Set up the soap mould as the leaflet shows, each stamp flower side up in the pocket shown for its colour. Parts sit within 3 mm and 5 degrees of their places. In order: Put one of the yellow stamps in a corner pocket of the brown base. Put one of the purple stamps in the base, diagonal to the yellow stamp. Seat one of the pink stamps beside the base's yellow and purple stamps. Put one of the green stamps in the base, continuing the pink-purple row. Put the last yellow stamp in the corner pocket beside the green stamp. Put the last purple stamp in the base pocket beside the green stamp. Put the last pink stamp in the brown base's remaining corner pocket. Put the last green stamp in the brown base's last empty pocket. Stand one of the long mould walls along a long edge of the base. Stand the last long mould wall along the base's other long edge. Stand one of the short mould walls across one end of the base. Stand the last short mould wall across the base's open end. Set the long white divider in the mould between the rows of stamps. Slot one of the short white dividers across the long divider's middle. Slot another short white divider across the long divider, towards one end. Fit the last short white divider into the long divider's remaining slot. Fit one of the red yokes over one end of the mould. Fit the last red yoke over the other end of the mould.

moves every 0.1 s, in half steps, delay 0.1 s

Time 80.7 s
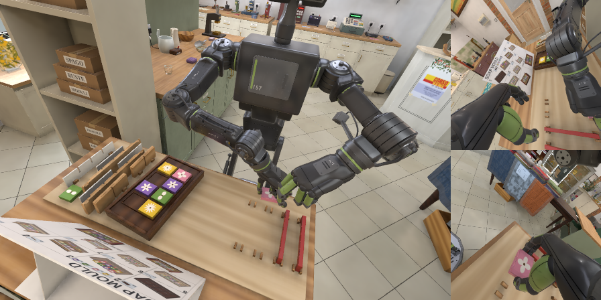C540 R547640367501600499598499481051t515512624i523579625m507578626r490541557l478541552e465592417 L552601331500600500599500517061t515491625i524416625m506416626r490460566l479461559e630584375

R396488496502506501500e439486536
R396490496500508500500r499501499
R396492496500508500500
R393494497500508500500
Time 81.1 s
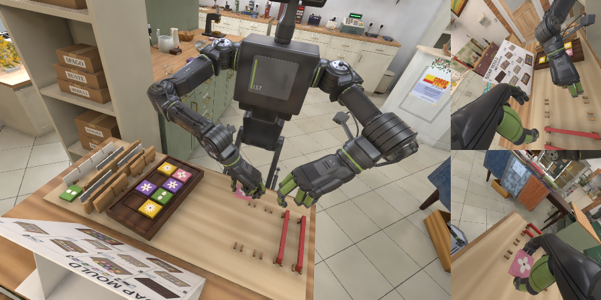C540 R525638365501600500597499476051t515512624i523579625m507578626r490542556l478542551e452590426 L552601331500600500599500517061t515491625i524416625m506416626r490460566l479461559e630584375

R393496497501508498500
R394498495500508496500
R394498495501506494500e467496538
R394498495502506492500e473496534
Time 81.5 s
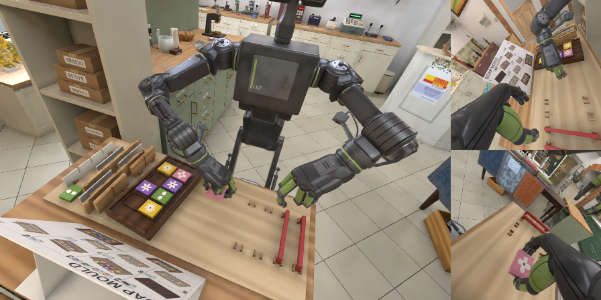C540 R502638363504600500595496470051t515512624i523579625m507578626r490542556l478542551e443590435 L552601331500600500599500517061t515491625i524416625m506416626r490460566l479461559e630584375

R394500495501508489500e479502532
R396502496501508489500e484502526
R395502498500508491500
R396502496502508492500
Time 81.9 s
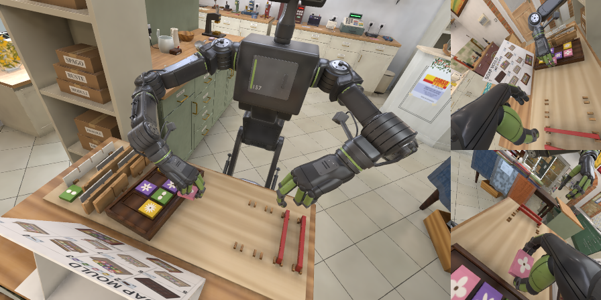C540 R479639362512599499593489465051t515512624i523579625m507578626r490542556l478542551e439590441 L552601331501600500599500517061t515491625i524416625m506416626r490460566l479461559e630584375

R394504495502508492500
R396504496502506492500
R401506496502506492500
R408506495502506492500
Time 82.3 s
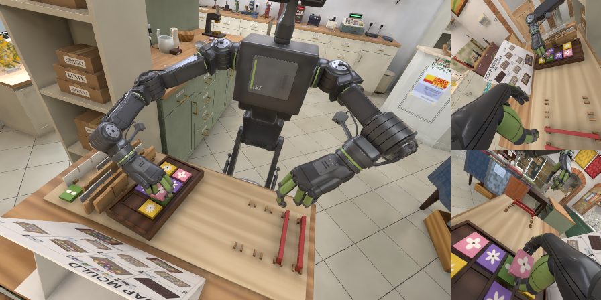C540 R457640360519598500590483460051t515512624i523579625m507578626r490542556l478542551e440590439 L552601331501600500599499517061t515491625i524416625m506416626r490460566l479461559e630584375

R428504498501506494500
R453502498500504496500
R465500499501502498500
R474498504500502500500
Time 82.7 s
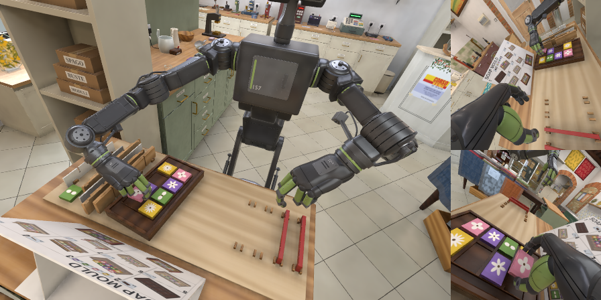C540 R444642359523597500588479457051t515512624i523579625m507578626r490542556l478542551e448586429 L552601331501600500599499517061t515491625i524416625m506416626r490460566l479461559e630584375

Re534482460
R501498507502500501500
hold
hold
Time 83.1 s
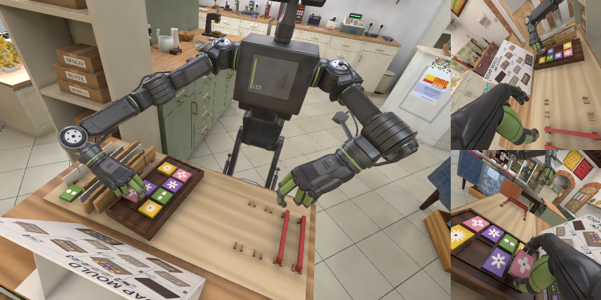C540 R442642359523597500587479456051t515512624i523579625m507578626r490542556l478542551e452584424 L552601331501600500599500517061t515491625i524416625m506416626r490460566l479461559e630584375

hold
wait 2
R504498506
hold
hold
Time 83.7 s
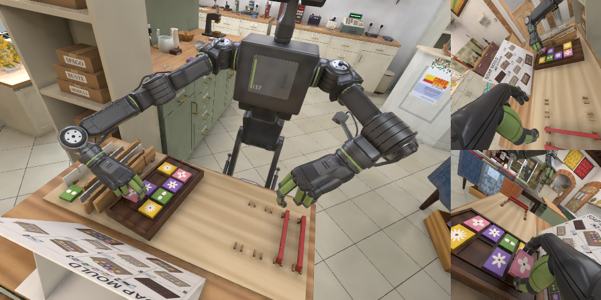C540 R442642359523597500587479456051t515512624i523579625m507578626r490542556l478542551e452584424 L552601331501600500599499517061t515491625i524416625m506416626r490460566l479461559e630584375

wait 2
R503498503494500504500
R503498503488500508500
R500498509483502508500
R499496506481502509500
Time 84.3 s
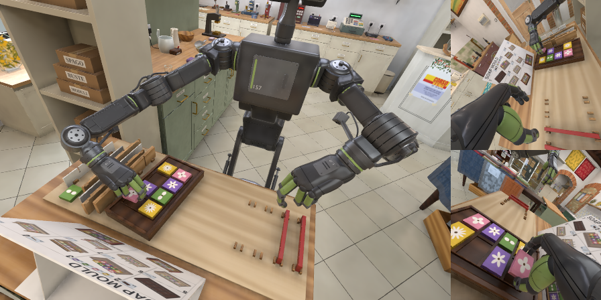C540 R442642359520598495588480457051t515512624i523579625m507578626r490542556l478542551e444590435 L552601331500600500599500517061t515491625i524416625m506416626r490460566l479461559e630584375

R499496502478502510500
R502498501483500508500
hold
hold
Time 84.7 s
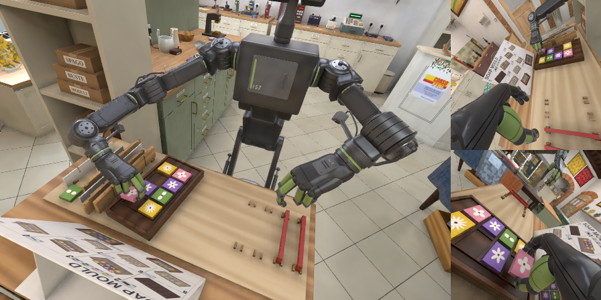C540 R441642359514597482589480459051t515512624i523579625m507578626r490542556l478542551e440593442 L552601331501600500599499517061t515491625i524416625m506416626r490460566l479461559e630584375

hold
R504496502
hold
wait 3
R505496503
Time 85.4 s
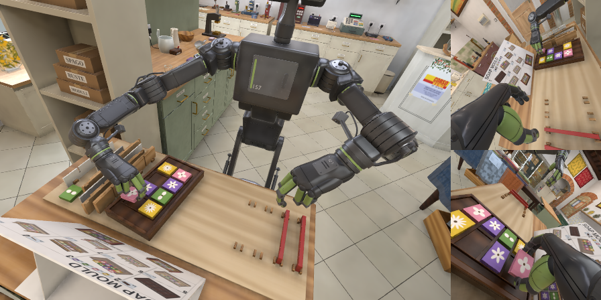C540 R442642359514597482589480459051t515512624i523579625m507578626r490542556l478542551e440593442 L552601331501600500599499517061t515491625i524416625m506416626r490460566l479461559e630584375

hold
hold
hold
R501510503501502498500
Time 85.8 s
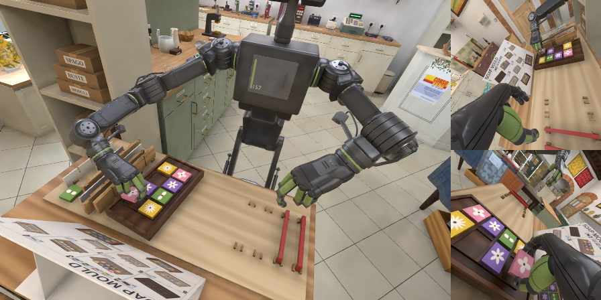C540 R442642359514597482589480459051t515512624i523579625m507578626r490542556l478542551e440594443 L552601331501600500599499517061t515491625i524416625m506416626r490460566l479461559e630584375

R499522502
R501524503
R501516503
R500506504502502501500
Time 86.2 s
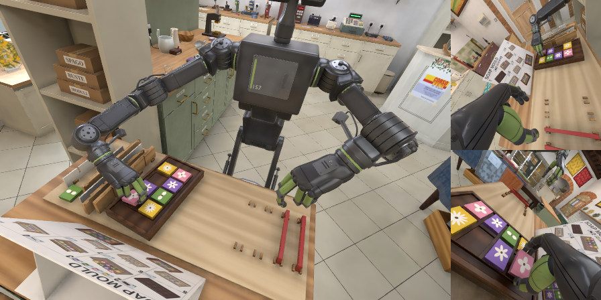C540 R442647359515597482589479459051t515512624i523579625m507578626r490542556l478542551e441595441 L552601331501600500599499517061t515491625i524416625m506416626r490460566l479461559e630584375

R499500506503500499500
R500500504505500498500
R502500501508500497500t500509500i500496500m499495499r500501500
Rt500503500i500499500m500498500r500501500
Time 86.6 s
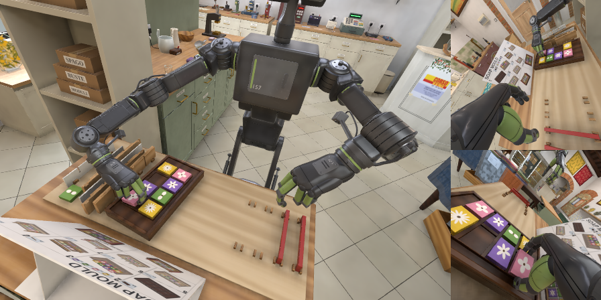C540 R441648359516598486588479457051t515512624i524579625m506578626r490542556l478542551e443594438 L552601331501600500599499517061t515491625i524416625m506416626r490460566l479461559e630584375

Rt500499500i500501500m500501500r500499500
Rt500497500i500503500m500503500r500499500
Rt500496500i500504500m500504500
Rt500497500
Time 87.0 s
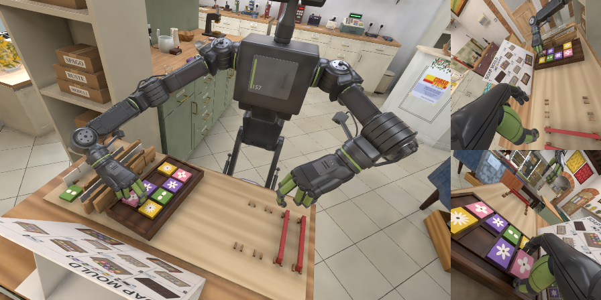C540 R441648359516598487588480457057t515509625i524582625m506581626r490542556l478542551e443594438 L552601331501600500599499517061t515491625i524416625m506416626r490460566l479461559e630584375

Rt500500499i500502500m500503500r500500503l500499503
Rt500501500i500501500
Ri500501500r500500503l501499503
Rr500500503l501499504
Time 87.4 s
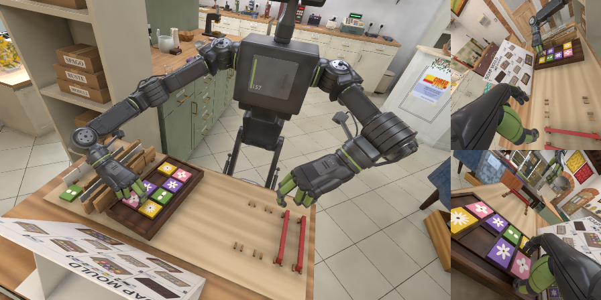C540 R441648359516598487588480457060t515509624i524584625m506584626r490542559l478540554e443594438 L552601331501600500599499517061t515491625i524416625m506416626r490460566l479461559e630584375

Rr500501503l501499504
Rr500501503l500499504
Rr500500502
R501494503r500500502l500500502
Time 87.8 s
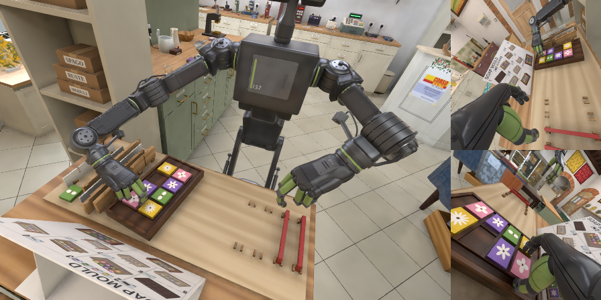C540 R441648359516598487588480457060t515509625i524584625m506584626r490542563l478539558e443594438 L552601331501600500599499517061t515491625i524416625m506416626r490460566l479461559e630584375

R501484503r500499501
R496472505501504498500r500499501
R470460508507526499500r500499501
R441452513512548499500t500495500i500505500m500505500
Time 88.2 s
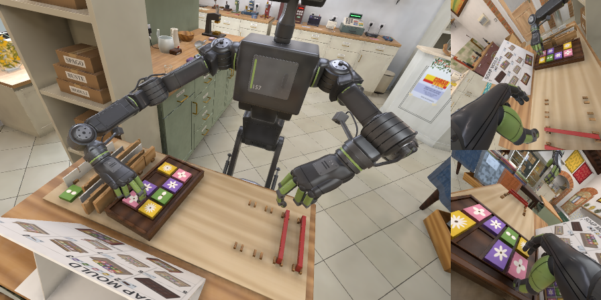C540 R438643359516598488584480450060t515509625i524584625m506584626r490541564l478539559e441593441 L552601331501600500599500517061t515491625i524416625m506416626r490460566l479461559e630584375

R420460516513560500500r500499501
R408474517513566501500
R403486515513568501500r500499501e476480533
R403494515513566501500
